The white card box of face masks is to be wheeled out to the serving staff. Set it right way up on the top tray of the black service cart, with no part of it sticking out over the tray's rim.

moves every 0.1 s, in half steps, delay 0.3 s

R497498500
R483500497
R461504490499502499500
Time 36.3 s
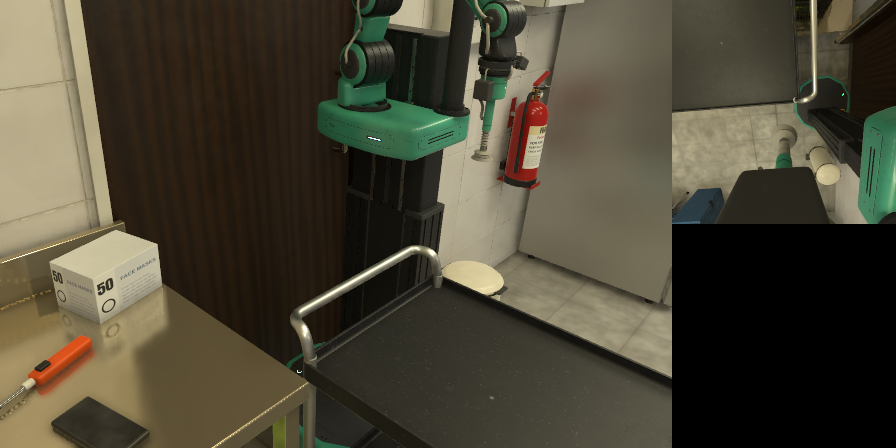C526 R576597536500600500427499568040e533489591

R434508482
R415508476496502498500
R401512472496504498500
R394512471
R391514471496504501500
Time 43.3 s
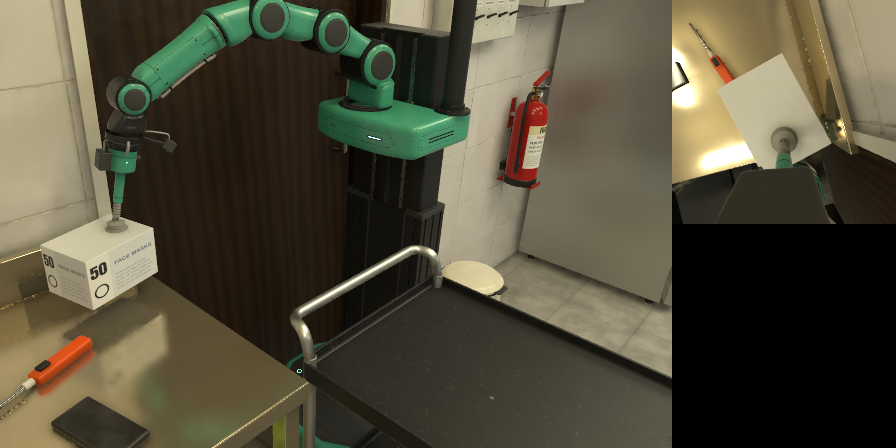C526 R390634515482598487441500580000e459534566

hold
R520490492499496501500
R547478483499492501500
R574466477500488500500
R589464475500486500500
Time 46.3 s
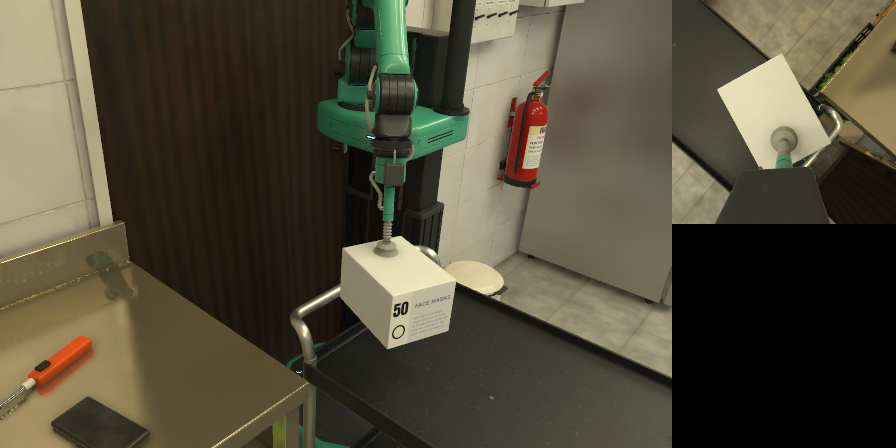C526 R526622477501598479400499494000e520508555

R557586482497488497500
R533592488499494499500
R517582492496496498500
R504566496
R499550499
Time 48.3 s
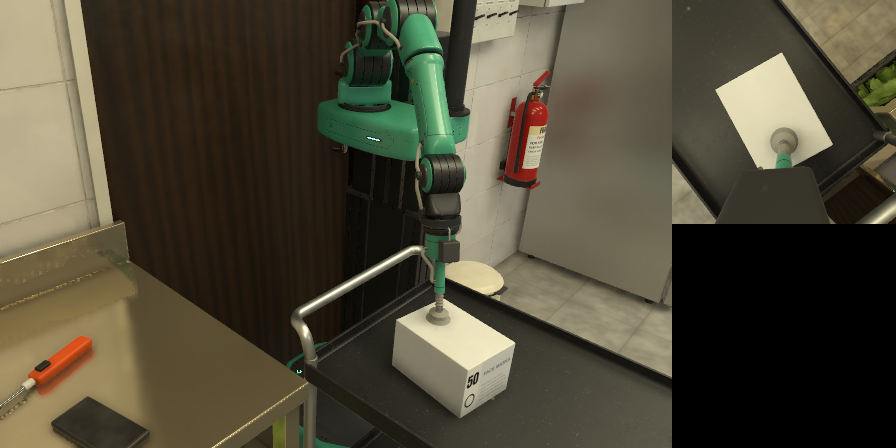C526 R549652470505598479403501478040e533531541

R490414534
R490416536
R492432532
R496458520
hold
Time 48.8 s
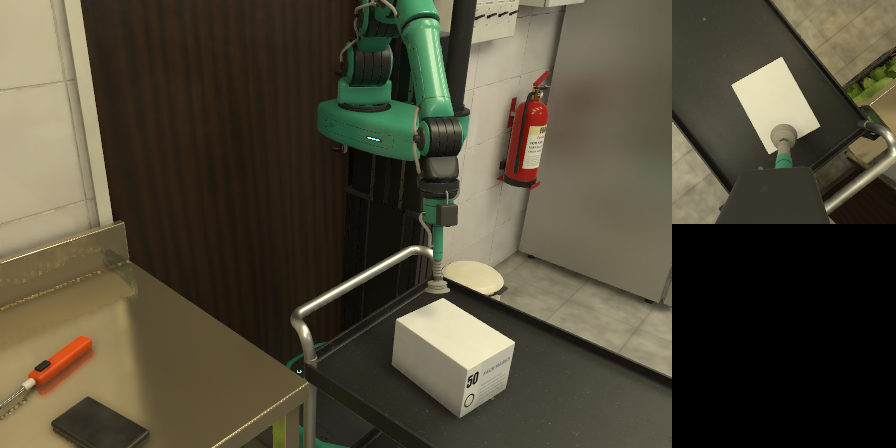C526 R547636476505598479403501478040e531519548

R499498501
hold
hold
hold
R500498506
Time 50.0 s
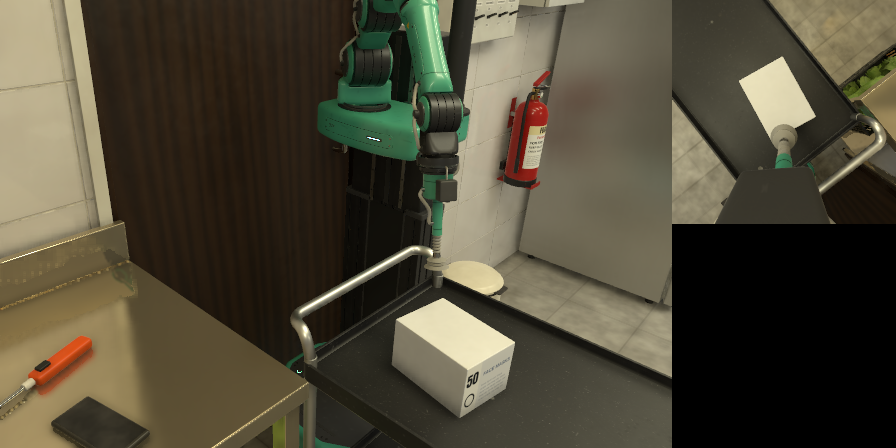C526 R547629479505598479403501478040e530512554

hold
hold
hold
hold
hold
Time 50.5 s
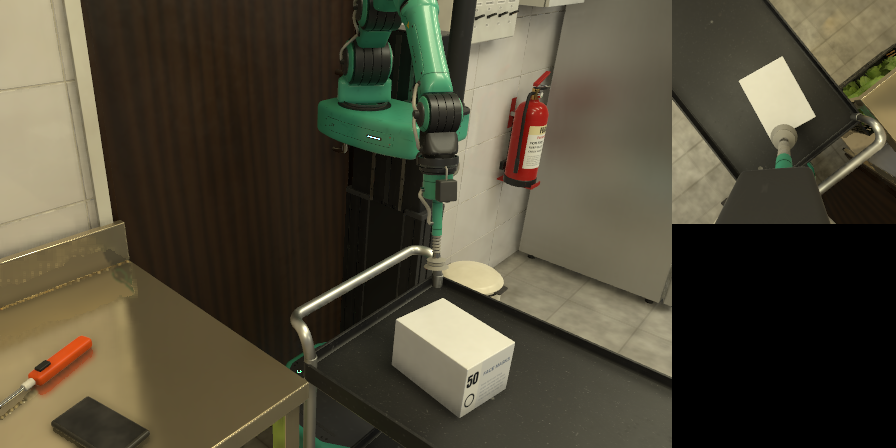C526 R547629479505598479402501478040e530511554

hold
hold
hold
hold
hold
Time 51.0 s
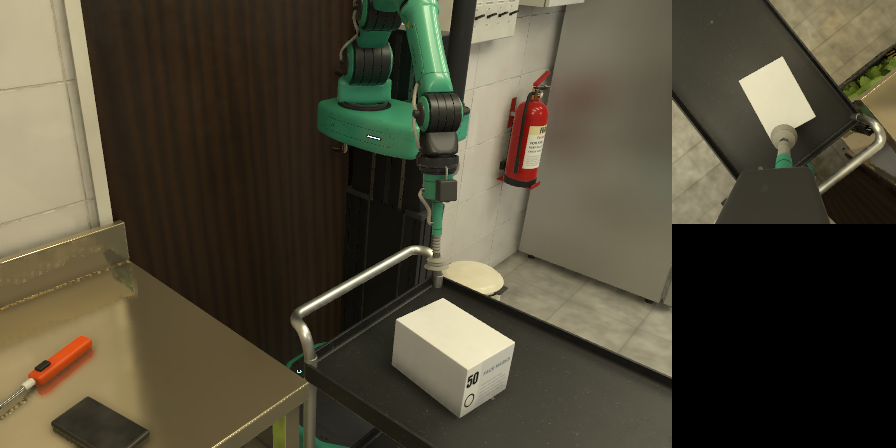C526 R547629479505598479403501478040e530511554

done
